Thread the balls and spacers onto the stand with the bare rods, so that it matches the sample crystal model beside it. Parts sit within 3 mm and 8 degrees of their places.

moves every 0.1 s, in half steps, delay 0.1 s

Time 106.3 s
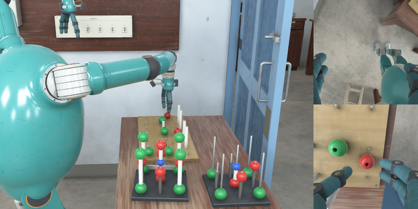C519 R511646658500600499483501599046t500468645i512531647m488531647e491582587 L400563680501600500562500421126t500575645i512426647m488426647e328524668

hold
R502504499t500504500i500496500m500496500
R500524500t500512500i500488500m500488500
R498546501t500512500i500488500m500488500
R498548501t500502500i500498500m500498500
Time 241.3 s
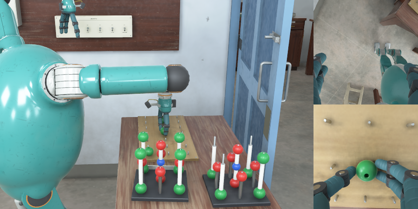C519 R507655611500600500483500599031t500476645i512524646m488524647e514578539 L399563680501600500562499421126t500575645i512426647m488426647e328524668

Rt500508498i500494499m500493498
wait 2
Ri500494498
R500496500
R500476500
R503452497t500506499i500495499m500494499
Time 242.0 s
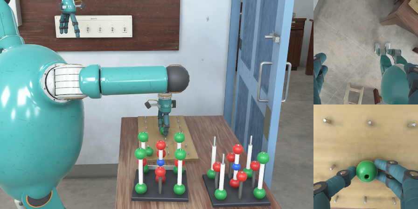C519 R507654611500600500483500599028t500478645i512522646m488523646e514579539 L400563680501600500562499421126t500575645i512426647m488426647e328524668

R519438476t500505499
R538438452i500496499m500495499e500458447
R551444435e499460432
R559452428e496470427
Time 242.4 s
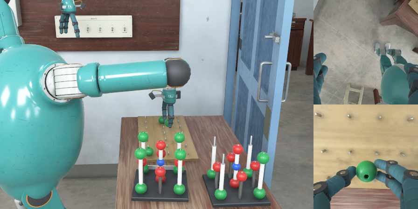C519 R513641604500600500483500599028t500477646i512522646m488523647e514572532 L399563680501600500562499421126t500575645i512426647m488426647e328524668

R561460426e494478428
R561456426e489476432
R560460424e486480437
R562456423
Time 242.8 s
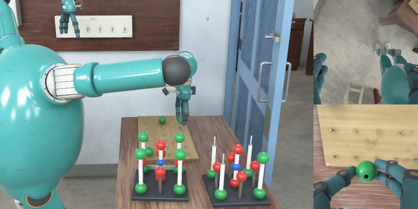C519 R526632588500600500483500599028t500477646i512522646m488523647e513566516 L400563680501600500562499421126t500575645i512426647m488426647e328524668

R559460422
R560458424
R561458426
R561460426
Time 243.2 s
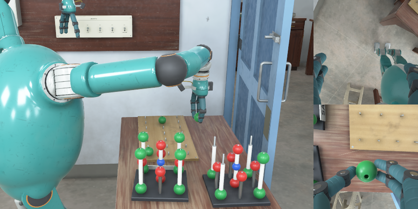C519 R540622571500600501483499599028t500477646i512522646m488523647e509562504 L400563680501600500562499421126t500575645i512426647m488426647e328523668

R562464423
R561468421
R563474420e490488482
R565480420
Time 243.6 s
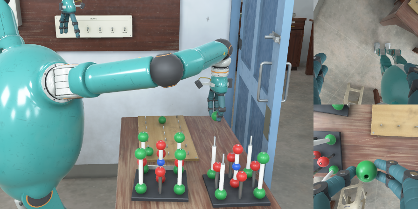C519 R553615554500600501483499599028t500477646i512522646m488523647e506560497 L400563680501600500562499421126t500575645i512426647m488426647e328523668

R564484418
R562490419
R560494424
R556498429
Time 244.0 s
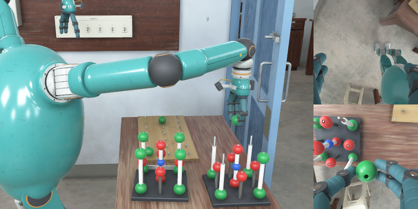C519 R568612536500600501483499599028t500477646i512522646m488523647e505560495 L399563680501600500562499421126t500575645i512426647m488426647e327524668

R541500449497500499500t500507498i500495499
R525502468t500508497m500494498
R512500485t500507498m500495499
Rt500505498i500496499
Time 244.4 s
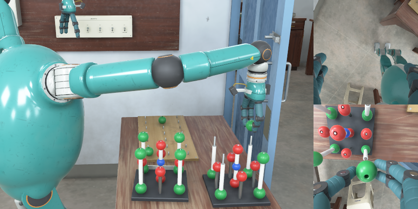C519 R576612526500600500483500599028t500477645i512522646m488523646e507562498 L400563680501600500562499421126t500575645i512426647m488426647e328524668

R500500500
hold
R500502500
R500510500
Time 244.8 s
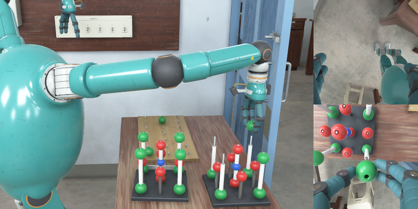C519 R576612526500600500483500599029t500477645i512522646m488523647e507562498 L400563680501600500562499421126t500575645i512426647m488426647e328524668

R500520500
R502526499
R503528501
R501528502
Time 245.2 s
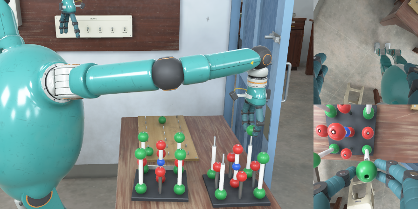C519 R576616526500600500483500599029t500477645i512522646m488523647e507563498 L400563680501600500562499421126t500575645i512426647m488426647e328524668

R499528498
R499528498
R500528500e499502498
R500518500
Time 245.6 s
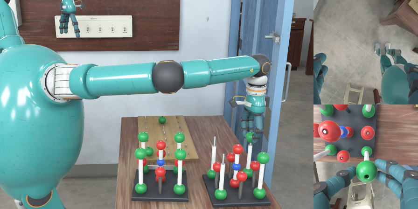C519 R576623526500600500483500599028t500477645i512522646m488523647e507565497 L399563680501600500562499421126t500575645i512426647m488426647e328524668

hold
hold
hold
R500502500t500504499i500497499m500497499
R500504500t500501500i500499500m500499500
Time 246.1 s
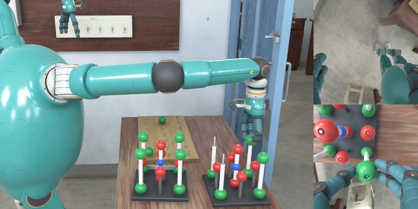C519 R576624526500600500483500599029t500477645i512522646m488523647e507565497 L399563680501600500562499421126t500575645i512426647m488426647e328524668

Rt500499500i500501500m500501500
Rt500498500i500502500m500502500
R500496500t500497500i500504500m500503500
R500488500t500496500i500505500m500504500
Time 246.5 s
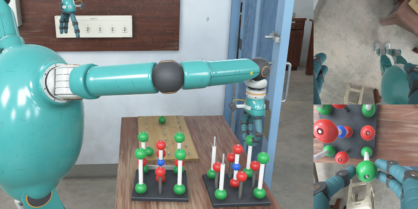C519 R576624526500600500483500599031t500475645i512524647m488524647e507565497 L400563680501600500562499421126t500575645i512426647m488426647e328524668

R497470503t500492500i500508500m500508500
R493454511t500493500i500507500
R478454540
R461464569t500497500
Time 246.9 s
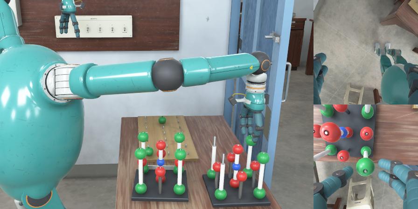C519 R575618527500600500483500599045t500469645i512531647m488531647e507563497 L400563680501600500562500421126t500575645i512426647m488426647e328524668

R449480584
R445494590
R445500591e503490516
R446500593
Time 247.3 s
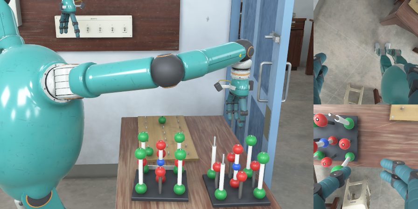C519 R565613544501600499483501599050t500466645i512533647m488533647e506561498 L399563680501600500562500421126t500575645i512426647m488426647e328524668

R445500591
R445502591
R445502591503500501500
R445506591e514500546
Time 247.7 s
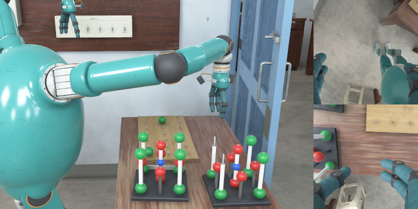C519 R553613564501600499483501599050t500466645i512533647m488533647e509560504 L400563680501600500562500421126t500575645i512426647m488426647e328524668

R447512591e512498553
R447518591
R447524589
R446534587
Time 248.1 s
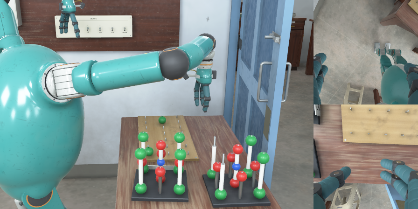C519 R541616584500600500483500599050t500466645i512533647m488533647e511560515 L399563680501600500562500421126t500575645i512426647m488426647e327523667

R448536586
R449540584e507514568
R450544581e501516570
R450544581e498522573
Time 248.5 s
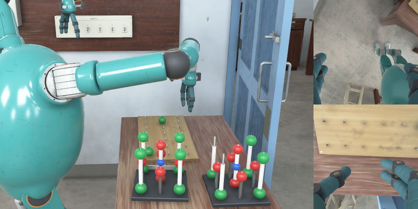C519 R529624603500600500483500599050t500466645i512533647m488533647e513564530 L400563680501600500562500421126t500575645i512426647m488426647e328523668

R451542583e492522575
R450550579e491528577
R451544583e485526577
R452544581e479528579
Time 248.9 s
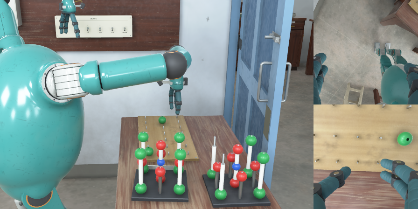C519 R518634621500600500483500599050t500466645i512533647m488533647e512569547 L400563680501600500562500421126t500575645i512426647m488426647e328523668

R453542576e474526575
R456540568e473524567
R469528551
R482518532
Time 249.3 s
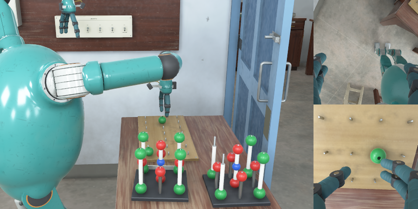C519 R507643638500600500483500599050t500466645i512533647m488533647e506575564 L399563680501600500562500421126t500575645i512426647m488426647e328523668

R491506516
hold
hold
hold
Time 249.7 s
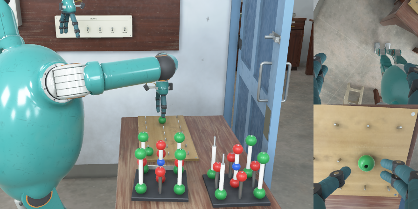C519 R505646642500600500483500599050t500466645i512533647m488533647e504577569 L399563680501600500562500421126t500575645i512426647m488426647e328524668

R502524499t500508500i500492500m500491500
R504546499t500512500i500488500m500488500
R502546499t500512500i500488500m500488500
R500532500t500503499i500497499m500497499
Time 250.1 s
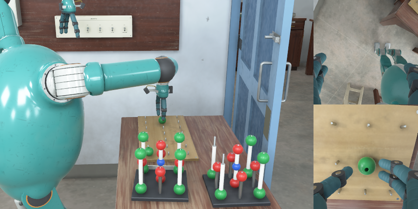C519 R505651642500600500483500599038t500472645i512528647m488527647e504580569 L399563680501600500562499421126t500575645i512426647m488426647e328524668

R500518500t500505499i500496499m500495499
Rt500508497i500494498m500493497
Rt500508498m500493498
Rt500508498m500493498
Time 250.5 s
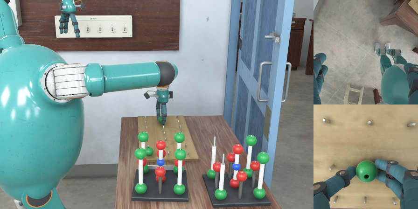C519 R505655642500600500483500599029t500477645i512523646m488523647e504582569 L399563680501600500562499421126t500575645i512426647m488426647e328524668

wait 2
Rt500507498
R500496500
R500474500
R502448495
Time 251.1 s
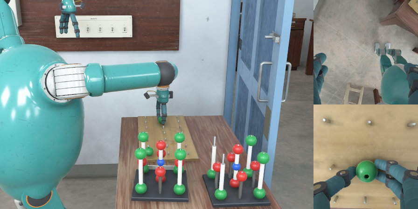C519 R505655642500600500483500599028t500477645i512522646m488522646e504582569 L400563680501600500562499421126t500575645i512426647m488426647e328524668

R511440464
R518446432e532458429
R526454410e534460411
R529464401e529470403
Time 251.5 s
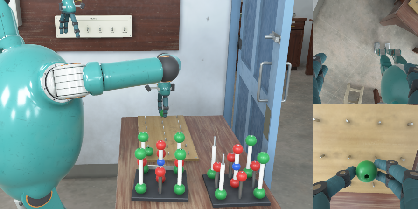C519 R507643635500600500483500599028t500477645i512522646m488522646e508575560 L399563680501600500562499421126t500575645i512426647m488426647e328524668

R530468398e523474398
R530468398e515476399
R530470398e507476400
R530468398
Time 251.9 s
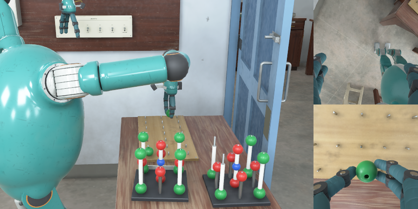C519 R514636612500600501483499599028t500477645i512522646m488522646e514569538 L400563680501600500562499421126t500575645i512426647m488426647e328524668

R528468399
R530468398
R530468398
R530468398
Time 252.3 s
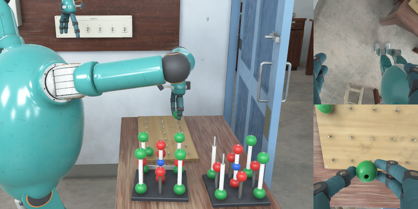C519 R520628590500600501483499599028t500477645i512522646m488522646e512564516 L400563680501600500562499421126t500575645i512426647m488426647e328523667

R530466400
R530468398
R530468398
R530468398
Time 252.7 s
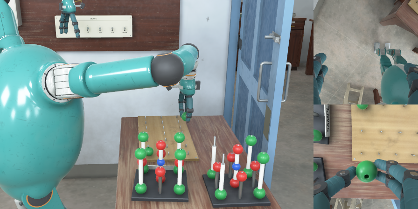C519 R527621567500600501483499599028t500477645i512522646m488522646e505560496 L400563680501600500562499421126t500575645i512426647m488426647e327523667

R529472396
R529474396
R531478396
R530484394
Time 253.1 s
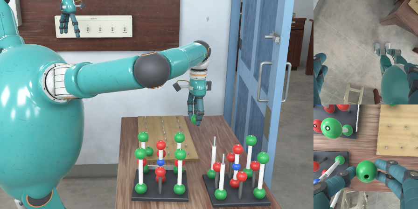C519 R534615545500600501483499599028t500477645i512522646m488522646e495556480 L400563680501600500562499421126t500575645i512426647m488426647e327523667

R530488394
R530492394
R530496394
R528500394
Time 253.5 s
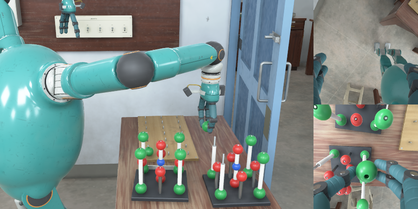C519 R540612521500600501483499599028t500477645i512522646m488522646e485554471 L399563680501600500562499421126t500575645i512426647m488426647e327523667

R528500399
R526500410e485504486
R518500432
R513498457497500499500
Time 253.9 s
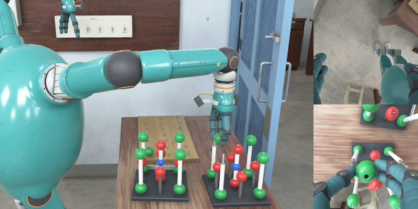C519 R547612499499600501483499599028t500477645i512522646m488522646e480553467 L399563680501600500562499421126t500575645i512426647m488426647e327523667

R505500479
R502500495
hold
R500500500
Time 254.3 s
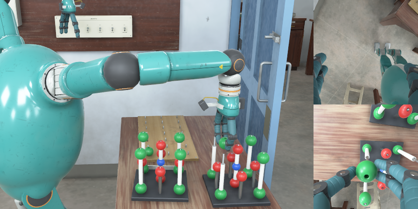C519 R548612493500600500483500599028t500477645i512522646m488522646e479553466 L399563680501600500562499421126t500575645i512426647m488426647e328523668

R500502500
R499510503
R497520503
R497524503
R500526500
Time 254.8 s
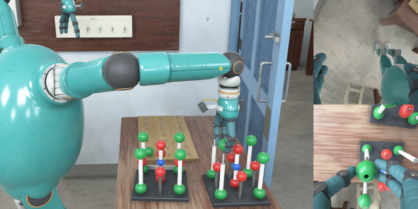C519 R548614494500600500483500599028t500477645i512522646m488522646e479553466 L400563680501600500562499421126t500575645i512426647m488426647e328523668

R500528500
R500528500
R500528500
R500528500
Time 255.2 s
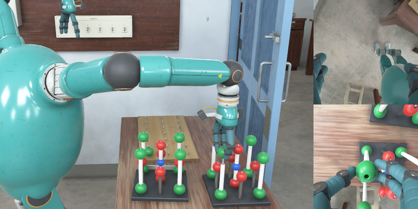C519 R548620494500600500483500599028t500477645i512522646m488522646e479554466 L400563680501600500562499421126t500575645i512426647m488426647e328523668

R499518498
hold
hold
hold
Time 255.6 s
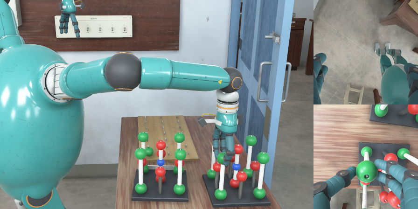C519 R548624494500600500483500599028t500477645i512522646m488522646e480554467 L400563680501600500562499421126t500575645i512426647m488426647e328523668

hold
R500502500t500504499i500497499m500497499
R500504500t500499500i500499500m500499500
Rt500498500i500502500m500502500
Rt500497500i500503500m500503500
R500496500t500496500i500504500m500504500
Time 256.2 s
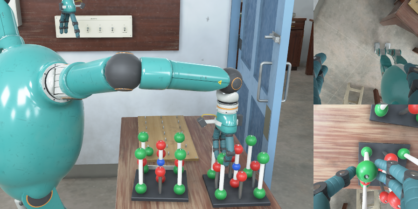C519 R548625494500600500483500599030t500476645i512523646m488523647e480554467 L400563680501600500562499421126t500575645i512426647m488426647e328523668

R500488500t500492500i500508500m500508500
R499468503t500492500
R493450511i500506500m500506500
R477438531
